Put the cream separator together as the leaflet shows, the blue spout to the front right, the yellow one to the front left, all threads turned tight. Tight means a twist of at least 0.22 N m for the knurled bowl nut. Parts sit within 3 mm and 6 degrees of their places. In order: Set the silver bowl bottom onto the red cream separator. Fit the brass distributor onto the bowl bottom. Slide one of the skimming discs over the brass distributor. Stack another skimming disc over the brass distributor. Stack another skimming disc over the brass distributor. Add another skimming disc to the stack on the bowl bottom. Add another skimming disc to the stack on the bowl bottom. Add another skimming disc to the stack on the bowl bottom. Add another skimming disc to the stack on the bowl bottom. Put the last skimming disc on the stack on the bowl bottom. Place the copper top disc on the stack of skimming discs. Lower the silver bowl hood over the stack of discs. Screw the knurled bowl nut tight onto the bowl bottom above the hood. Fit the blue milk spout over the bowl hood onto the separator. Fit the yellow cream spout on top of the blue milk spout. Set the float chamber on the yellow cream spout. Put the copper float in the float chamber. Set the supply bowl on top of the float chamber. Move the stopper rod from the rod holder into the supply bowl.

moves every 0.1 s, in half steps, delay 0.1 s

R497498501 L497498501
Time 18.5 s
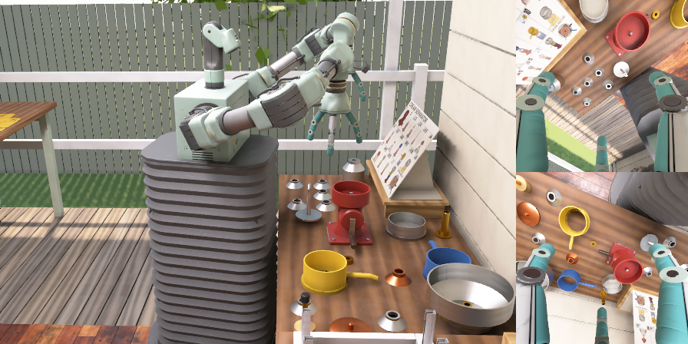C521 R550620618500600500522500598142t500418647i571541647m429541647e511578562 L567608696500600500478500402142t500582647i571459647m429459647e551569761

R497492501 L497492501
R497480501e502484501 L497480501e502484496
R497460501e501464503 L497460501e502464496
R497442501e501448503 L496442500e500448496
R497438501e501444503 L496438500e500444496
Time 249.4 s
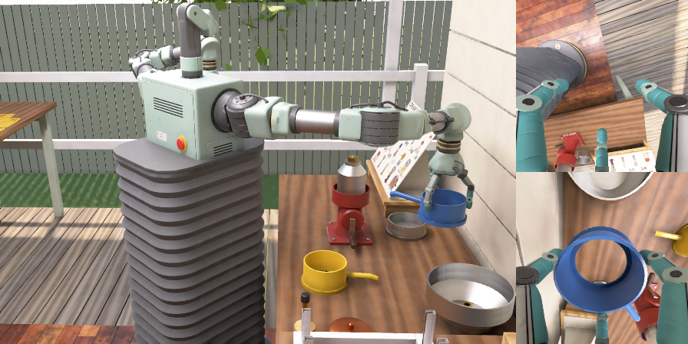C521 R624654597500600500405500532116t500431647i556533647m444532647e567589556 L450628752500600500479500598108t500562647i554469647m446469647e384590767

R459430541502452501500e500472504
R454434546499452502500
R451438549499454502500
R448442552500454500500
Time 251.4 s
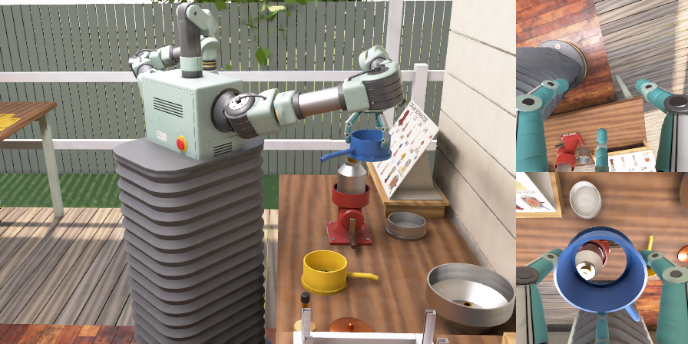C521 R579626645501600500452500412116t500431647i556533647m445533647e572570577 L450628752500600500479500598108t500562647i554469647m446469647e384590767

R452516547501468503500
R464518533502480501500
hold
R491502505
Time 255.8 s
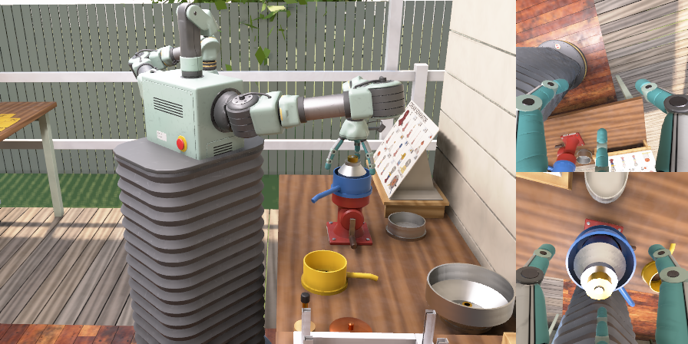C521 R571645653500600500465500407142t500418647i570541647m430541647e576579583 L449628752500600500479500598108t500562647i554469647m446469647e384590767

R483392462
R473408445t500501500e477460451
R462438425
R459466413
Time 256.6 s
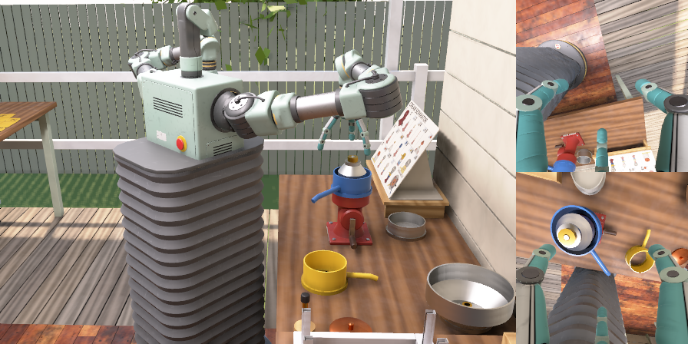C521 R562628633500600500464500407142t500419647i570541647m430541647e568575563 L449628752500600500479500598108t500562647i554469647m446469647e384590767

hold
hold
R498498499
hold
B500500498
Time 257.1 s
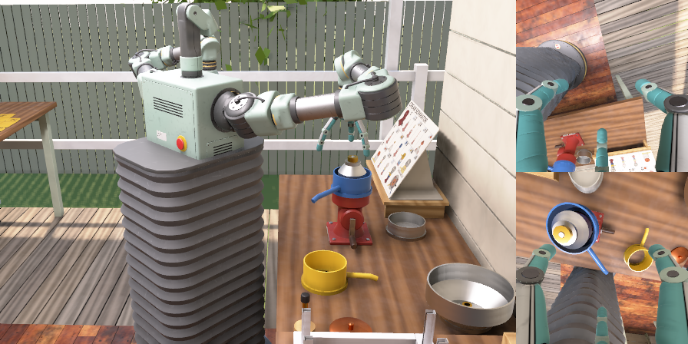C521 R561628633500600500464500407142t500419647i570541647m430541647e568575563 L450628752500600500479500598108t500562647i554469647m446469647e384590767

B500500493
B500500485
B500500476
B500500468
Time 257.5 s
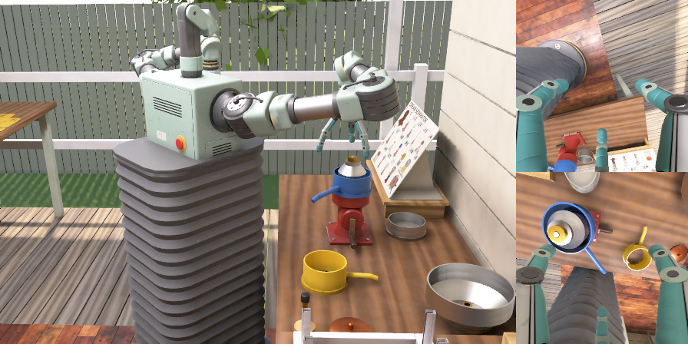C521 R561628628500600500461500408142t500419647i570541647m430541647e565575558 L454628752500600500482500598108t500562647i554469647m446469647e389590770

B501500460
B501499453
B500499446
B500499440
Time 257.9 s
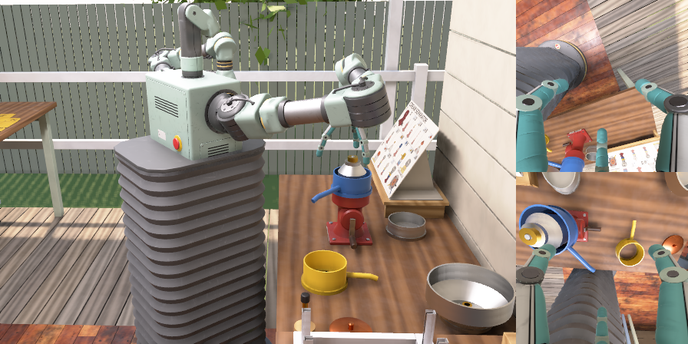C521 R560628613499600500449500414142t500419647i570541647m430541647e554575543 L470628750500600500495500600108t500562647i554469647m446469647e408590775

B501500434
B501500429
B500499424
B500499420
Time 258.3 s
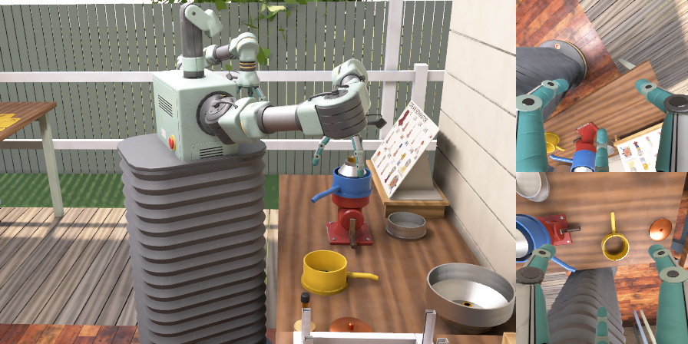C521 R553628590500600500433500426142t500419647i570541647m430541647e534575522 L493628742500600500516500599108t500562647i554469647m446469647e437590780

B501499417
B501500415
B501499414
B500499413
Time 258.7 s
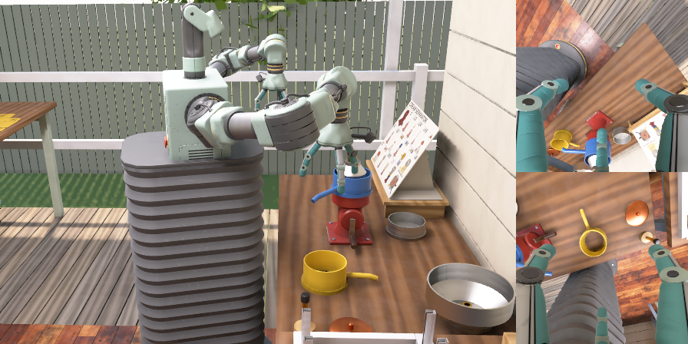C521 R540628564500600500417500444142t500419647i570541647m430541647e504575504 L518628727500600500539500592108t500562647i554469647m446469647e473590777

B500499413
B501500414
B501499416
B501499418
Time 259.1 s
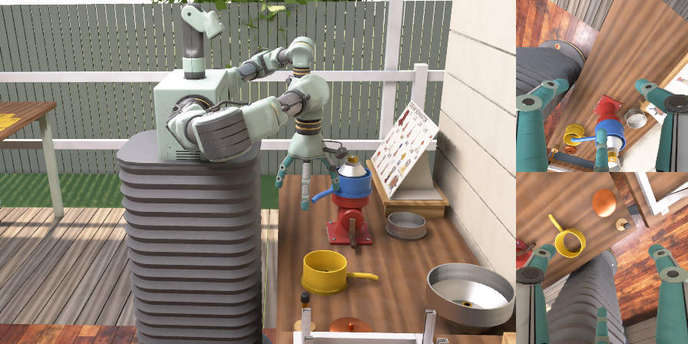C521 R519628543500600500406500467142t500419647i570541647m430541647e470575492 L538628705500600500561500579108t500562647i554469647m446469647e508590765

B500499422
B500500426
B500500431
B501500436
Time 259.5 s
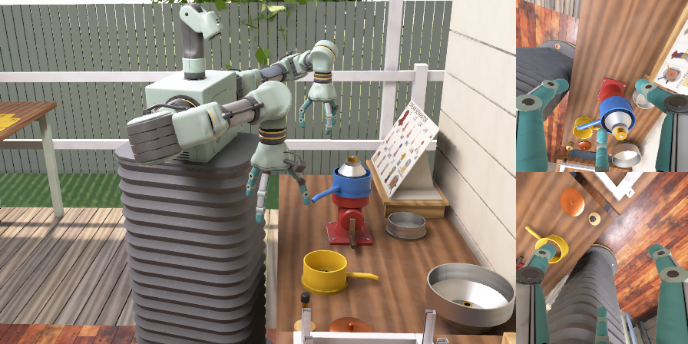C521 R498628528500600501401500488142t500419647i570541647m430541647e439575490 L552628683500600500576500564108t500562647i554469647m446469647e535590748

B501499442
B501499448
B500499456
B500500463
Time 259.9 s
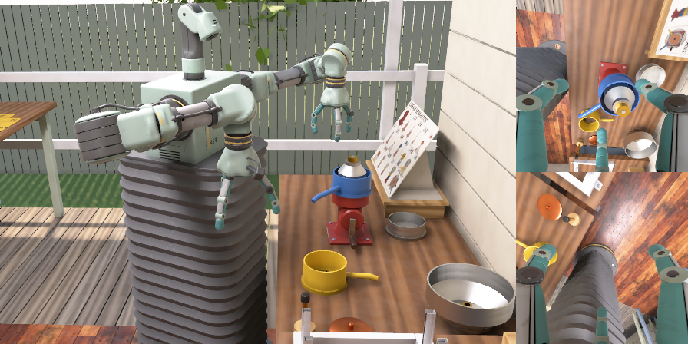C521 R482628521500600501400500503142t500419647i570541647m430541647e418575492 L558628666500600500585500552108t500562647i554469647m446469647e551590732

B500500471
B500500479
B500500488
hold
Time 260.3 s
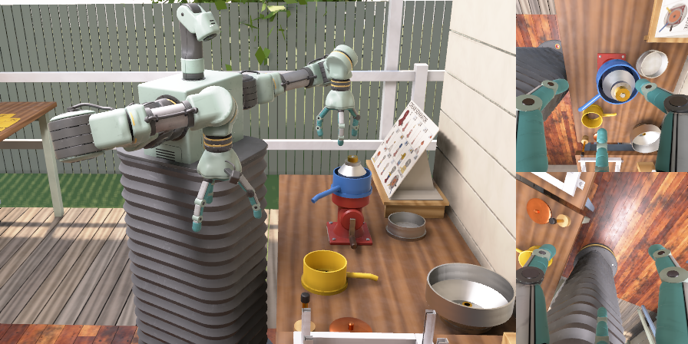C521 R474628519500600501400500510142t500419647i570541647m430541647e408575494 L560628658500600500589500546108t500562647i554469647m446469647e558590725

hold
hold
hold
hold
L494490484500506500500t500505500i504498500m496497500
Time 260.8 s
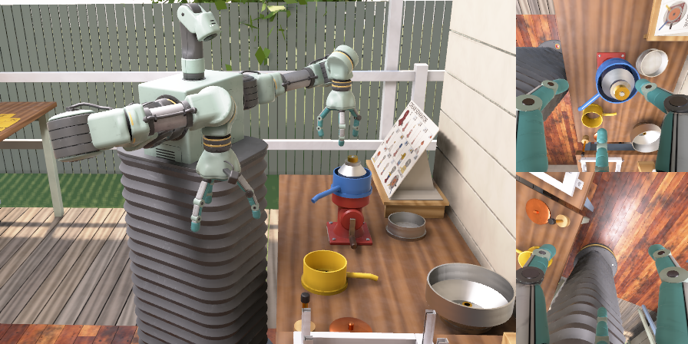C521 R474628519500600500400500510142t500419647i570541647m430541647e408575494 L560628658500600500589500546108t500562647i554469647m446469647e558590725

L489486465500514500500t500514500i512494500m489493500
L482484429500526500500t500516501i516491500m484491500
L475490400500536500500
L468498376500542500500t500506500
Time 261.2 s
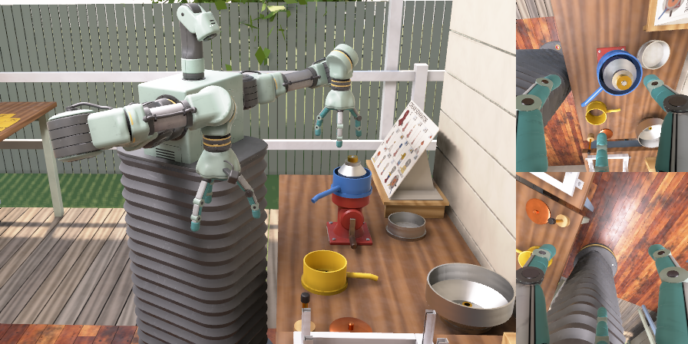C521 R474628519500600500400500510142t500419647i570541647m430541647e408575494 L558626649500600500594500535141t500578647i569460647m431460647e564588715

L466504366500546500500t500503499
L465512363500548500500
L466520366498548499500
L467532368498548499500
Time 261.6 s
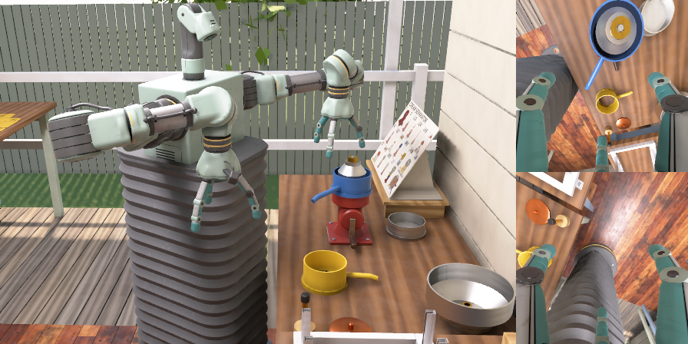C521 R474628519500600500400500510142t500419647i570541647m430541647e408575494 L553628625500600501600500508142t500581647i570459647m430460647e572588690

L467544373498548499500
L468558377500548500500
L471570385500548500500
L473584395497548501500
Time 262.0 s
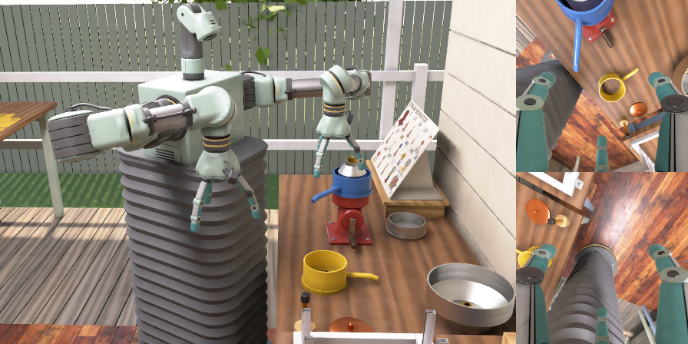C521 R474628519500600500400500510142t500419647i570541647m430541647e408575494 L547637604500600501598500480142t500581646i570459647m430460647e573591667

L476596407497548501500
L479608422497548501500
L483618434498548499500
L487626449498548499500
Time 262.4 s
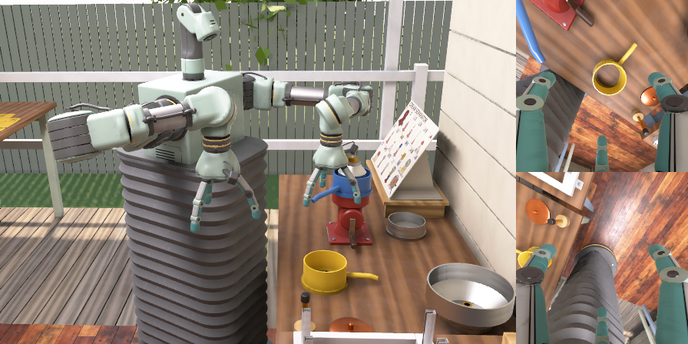C521 R474628519500600501400500510142t500419647i570541647m430541647e408575494 L544655588500600501588501453142t500581646i570459647m430460647e571601653

L489632460498546499500
L492634473498546499500
L494632484498544499500
L497612492498536499500
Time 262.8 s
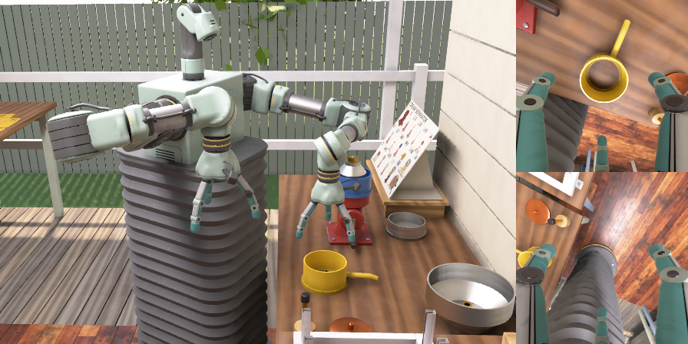C521 R474628519500600501400500510142t500419647i570541647m430541647e408575494 L542678582500600501572500430142t500581646i570459647m430460647e568613647

L498586499498524499500
L499550502498514499500
hold
hold
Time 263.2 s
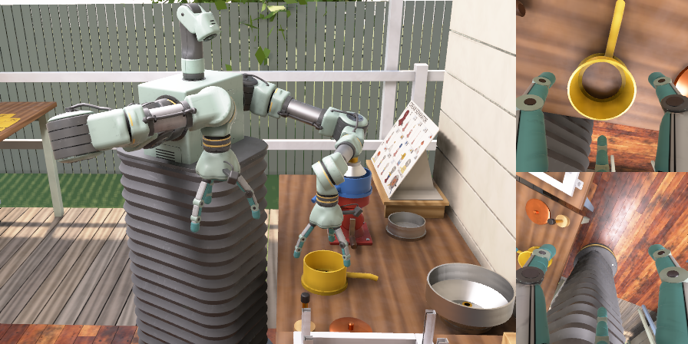C521 R474628519500600501400500510142t500419647i570541647m430541647e408575494 L542690582500600500563500423142t500581646i570459647m430460647e566620647

hold
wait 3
L502498505
hold
hold
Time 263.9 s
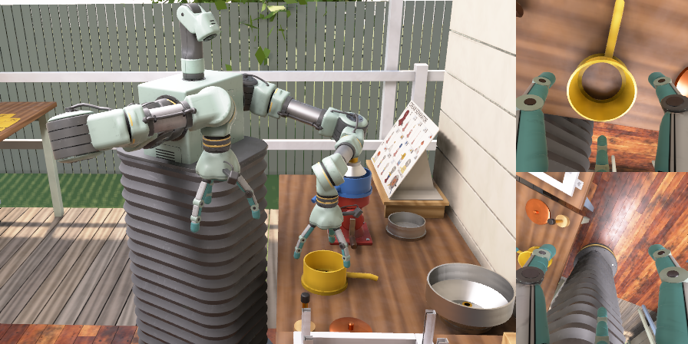C521 R474628519500600501400500510142t500419647i570541647m430541647e408575494 L542690582500600500563500423142t500581646i570459647m430460647e566620647

hold
hold
L498520504t500494500i496503500m504502500
L498542504
L498558506t500494500i496502500m504502500e485546500
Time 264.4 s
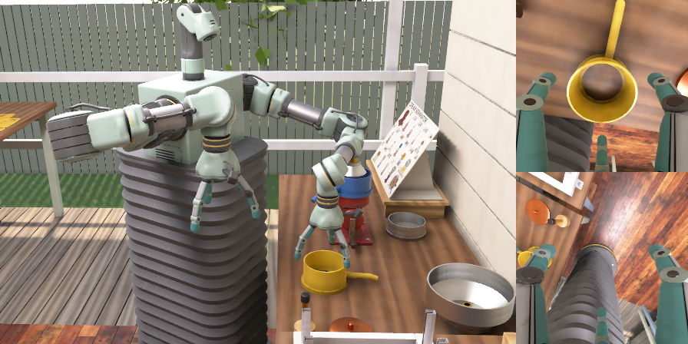C521 R474628519500600501400500510142t500419647i570541647m430541647e408575494 L542693582500600500563500423138t500576647i567462647m433461647e566622648

L498556504t500497500i496502500m504502500
L499538502t500498500i496502500m504502500
L499518502t500498500i496502500m504502500
Lt500498500i496502500m503502500
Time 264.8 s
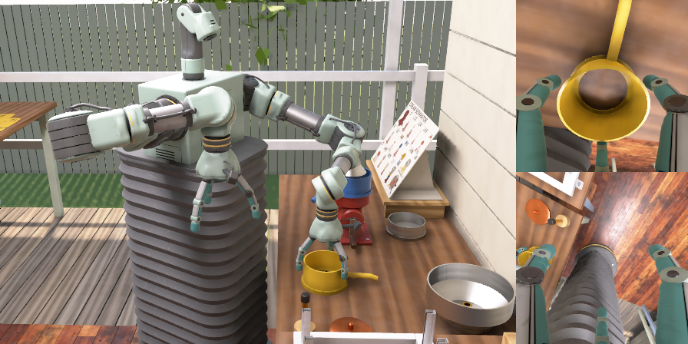C521 R474628519500600501400500510142t500419647i570541647m430541647e408575494 L542701582500600500563500423128t500573647i562464647m437464647e564627648

Lt500497500i496502500m503502500
Lt500497500m503502500
Lt500497500i497502500m503502500
Lt500497500i496502500m503502500
Lt500502500m503502500
Lt500500501i499500500m501500500
Lt500495501i494504501m506503501
Lt500489501i488507501m513507501
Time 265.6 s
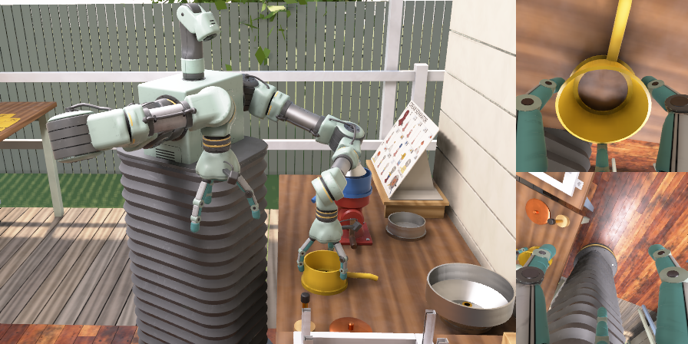C521 R474628519500600501400500510142t500419647i570541647m430541647e408575494 L542701582500600500563500423117t500568647i557467647m442467647e564627648

Lt500487501i484509501m516509501
L499488502i484509501
L499470502
L499446502500494500500
L500426504500486500500
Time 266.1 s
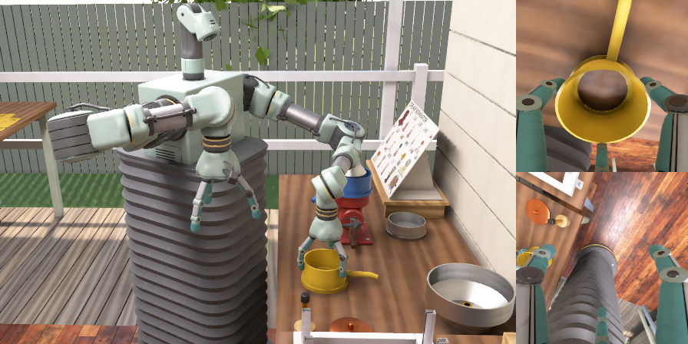C521 R474628519500600501400500510142t500419647i570541647m430541647e408575494 L542698582500600500564500423116t500568647i556467647m443467647e565625648

L499416506500474500500
L501414507500464500500
L502414510500456500500
L503416512500454500500
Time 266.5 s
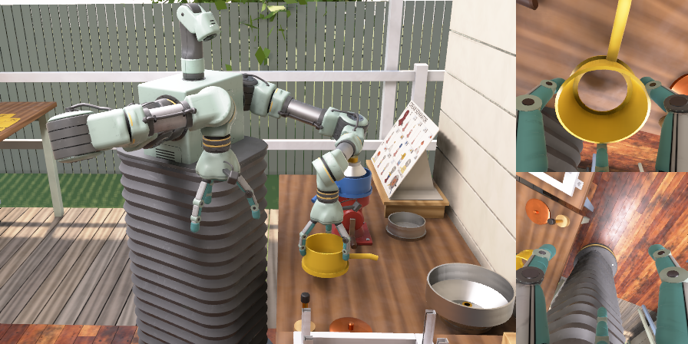C521 R474628519500600501400500510142t500419647i570541647m430541647e408575494 L543684583500600500577500436116t500568647i556467647m443467647e567618649

L504416515500454500500
L504418517500454500500
L506418518500452500500
L507418520500452500500
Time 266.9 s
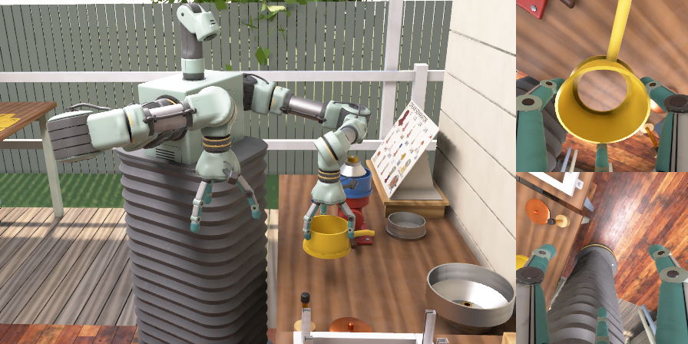C521 R474628519500600501400500510142t500419647i570541647m430541647e408575494 L544670585500600500591500460116t500568647i556467647m443467647e569612651

L507418525500452500500
L509420530502454501500
L512422533502454501500
L513424536500454500500
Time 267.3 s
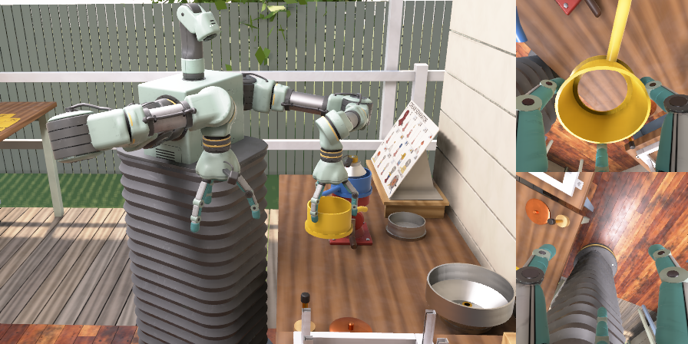C521 R474628519500600501400500510142t500419647i570541647m430541647e408575494 L545657589500600500599500487116t500568647i556467647m443467647e571605654

L513426540500454500500
L516430544500454500500
L517432546500452500500
L519436552500452500500
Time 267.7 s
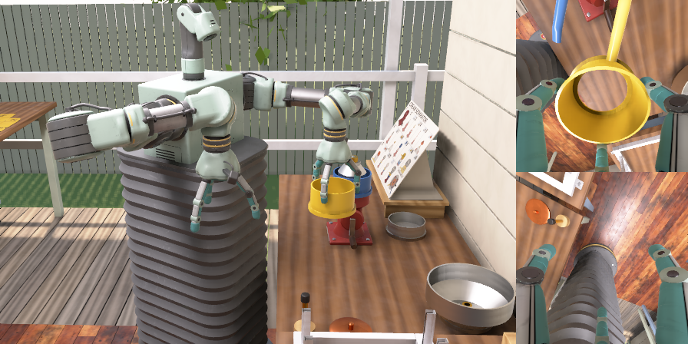C521 R474628519500600501400500510142t500419647i570541647m430541647e408575494 L548645596500600500599500514116t500568647i556467647m443467647e573599661

L520438556500452500500
L521444559502454501500e507482551
L523448564502454501500
L525454565500454500500
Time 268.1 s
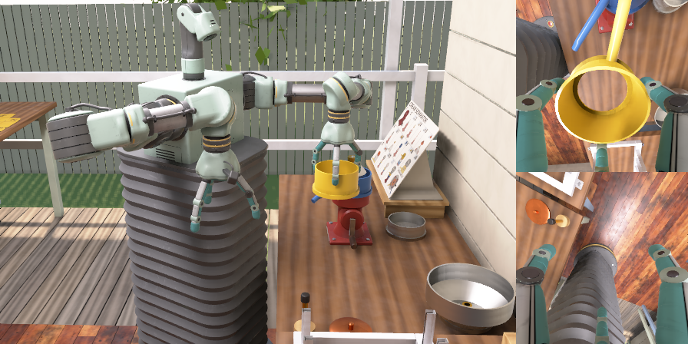C521 R474628519500600501400500510142t500419647i570541647m430541647e408575494 L552636605500600500591500541116t500568647i556467647m443467647e573595670

L525458569500454500500m516508501
L526462572500454500500
L528466573500452500500
L528470573501452498500
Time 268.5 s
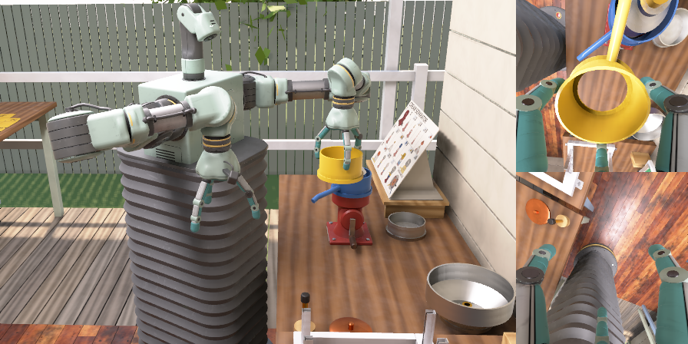C521 R474628519500600501400500510142t500419647i570541647m430541647e408575494 L556629617500600499576501565116t500567647i556467647m443467647e573593682

L527474575503452499500
L529478575502454501500i484508501
L528482577500454500500e482486577
L528486577500454500500e479486580
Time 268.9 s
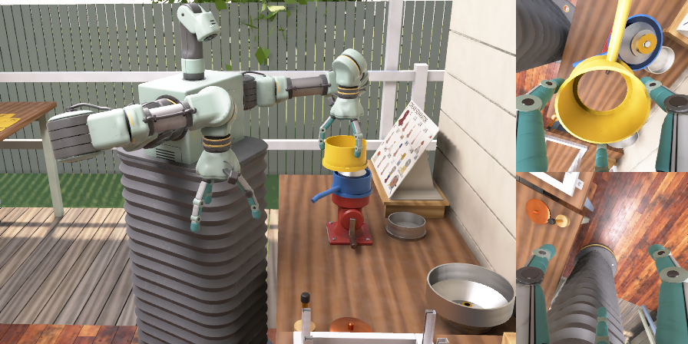C521 R474628519500600501400500510142t500419647i570541647m430541647e408575494 L561626629500600500555500583116t500567647i556467647m443466647e571591695

L528490577500454500500
L528492577502454501500
L528496577502452501500
L528500577501452498500
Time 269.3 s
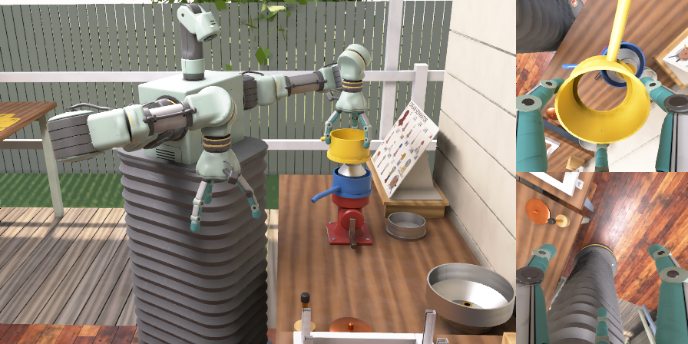C521 R474628519500600501400500510142t500419647i570541647m430541647e408575494 L567625642500600500530500595116t500567647i556467647m443466647e567590708

L527508570501458498500
L522518561500468500500
L514520543500480500500
hold
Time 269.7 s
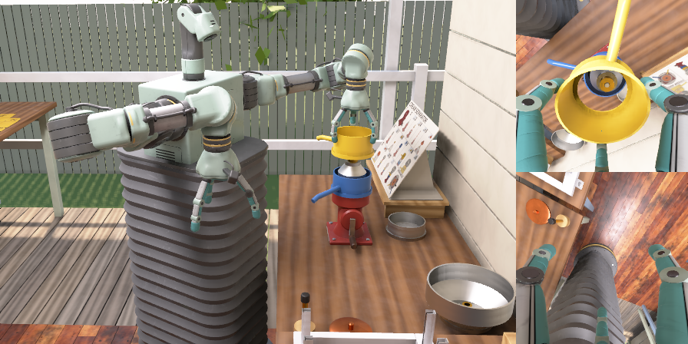C521 R474628519500600500400500510142t500419647i570541647m430541647e408575494 L571627653500600500510500600116t500567647i556467647m443466647e562593718

hold
hold
hold
hold
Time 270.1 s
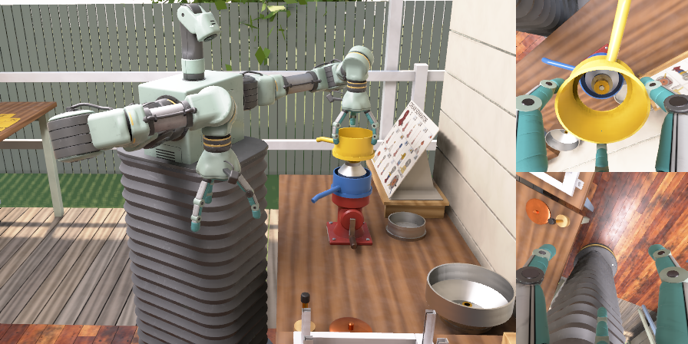C521 R474628519500600501400500510142t500419647i570541647m430541647e408575494 L571628654500600500508500600116t500567647i556467647m443466647e561593719

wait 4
L498498499
hold
hold
hold
L496512500500498500500
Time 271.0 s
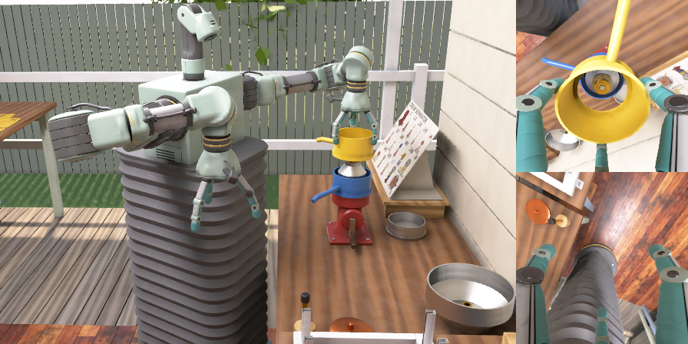C521 R474628519500600500400500510142t500419647i570541647m430541647e408575494 L571628654500600500508500600116t500567647i556467647m443466647e562593719

L496526500
L496544500
L496552500
L496558500
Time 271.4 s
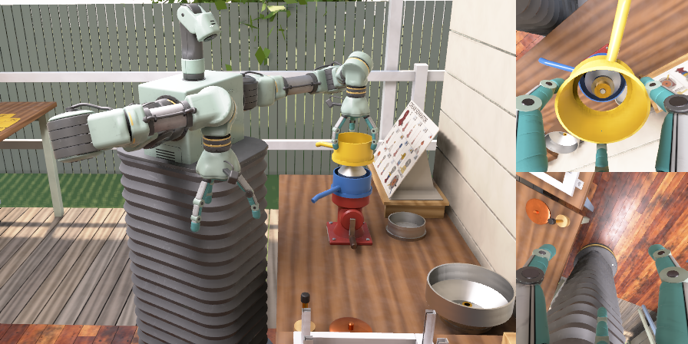C521 R474628519500600500400500510142t500419647i570541647m430541647e408575494 L571635654500600500507500600116t500567647i556467647m443466647e561597720

L497556501
L497548501
L497536501
L497520501
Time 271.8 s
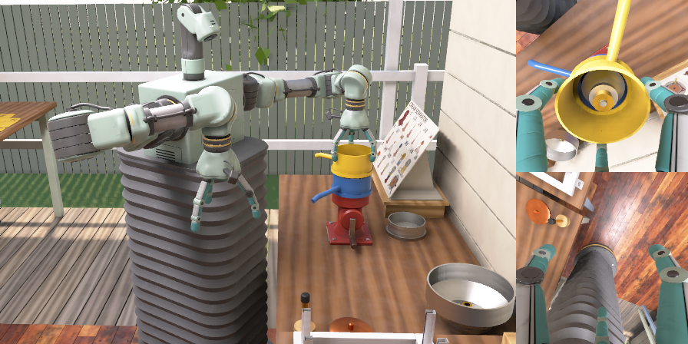C521 R474628519500600500400500510142t500419647i570541647m430541647e408575494 L571644654500600500507500600116t500567647i556467647m443466647e560601721

Li483508501
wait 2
L500496500
L503496499
hold
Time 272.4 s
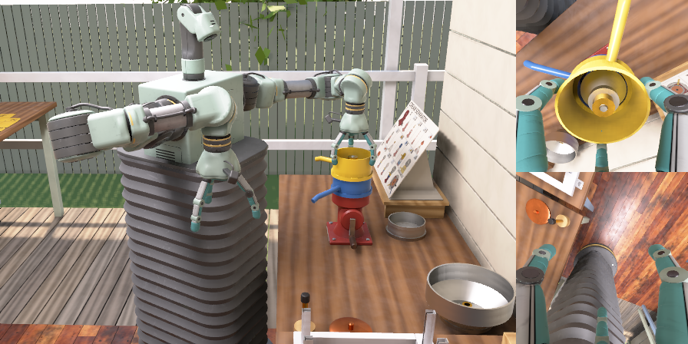C521 R474628519500600500400500510142t500419647i570541647m430541647e408575494 L571645653500600500507500600116t500567647i556466647m443467647e560602721

L501496498
hold
hold
L498502499t500495501i492504501m508504501
L498506499t500499500i500500501m500500501
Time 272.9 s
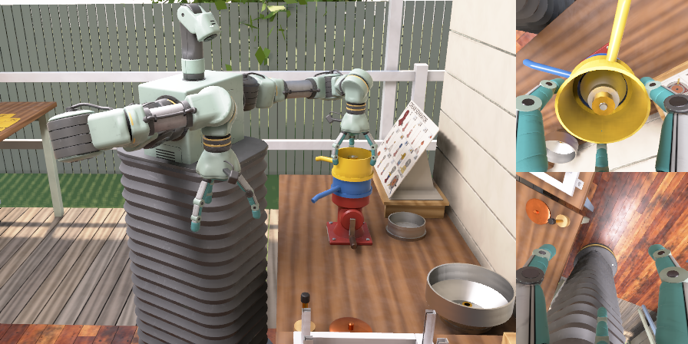C521 R474628519500600500400500510142t500419647i570541647m430541647e408575494 L571645653500600500507500600116t500567647i556466647m443467647e560602721

L497506501t500501500i501499500m499499500
Lt500503500i502498500m498499500
Lt500503500i503498500m497498500
L497494501t500507500i507496500m493496500
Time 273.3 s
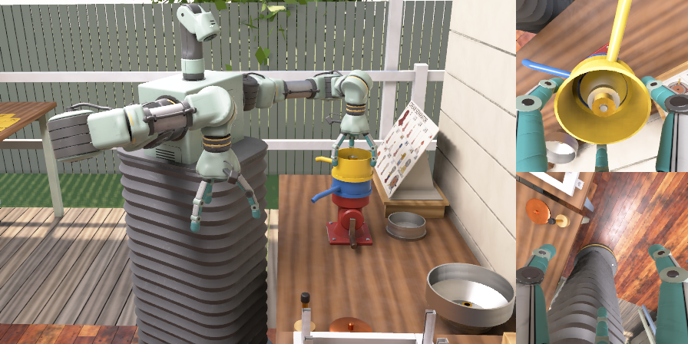C521 R474628519500600500400500510142t500419647i570541647m430541647e408575494 L571646653500600500508500600121t500570647i558465647m441465647e560603721

L497472501t500511500i511495500m489494500
L502446501t500507500
L516428503500502500500t500504500
L537424505500506500500t500501500i502500500m499500500
